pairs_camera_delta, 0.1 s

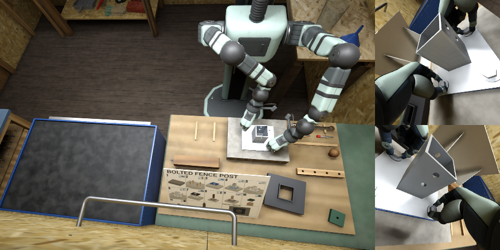R 303 11 1101, 9 38 92, -54 80 -28, 4, tips 12 28 104, 13 53 105, 6 36 54, -8 34 49. L 411 105 1051, 8 38 92, 91 -41 9, 4, tips 14 -28 104, 14 -52 105, 6 -37 56, -8 -34 51. Base. Camera 1136, -9 -38 -92

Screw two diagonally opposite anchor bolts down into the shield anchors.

R: position x=-2 y=+1 z=-1 rotation rx=-0.3 ry=+0.1 rz=-0.5 grip=-1 thumb thumb_x=+1 thumb_y=+0 thumb_z=+0 index index_x=+0 index_y=+1 index_z=+0 middle middle_x=+0 middle_y=+0 middle_z=+1 ring ring_x=+0 ring_y=+0 ring_z=+0 | L: position x=+0 y=+1 z=+0 rotation rx=+0.3 ry=-0.1 rz=-1.1 grip=-1 thumb thumb_x=-1 thumb_y=+0 thumb_z=+0 index index_x=+0 index_y=-1 index_z=+0 middle middle_x=+0 middle_y=+0 middle_z=+2 ring ring_x=+0 ring_y=+0 ring_z=+1 | base forward=+0 left=+0 turn_left=+0.0
